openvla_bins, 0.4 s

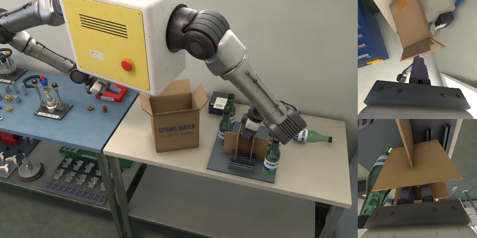R 296 63 1481, -21 69 69, -29 63 -72, 18. L -270 -121 1477, 83 42 37, 29 -89 34, 0. Base. Camera 2039, -3 -75 -66

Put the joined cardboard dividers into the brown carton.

128 135 134 128 128 129 0 128 128 128 128 128 128 0 128 128 128
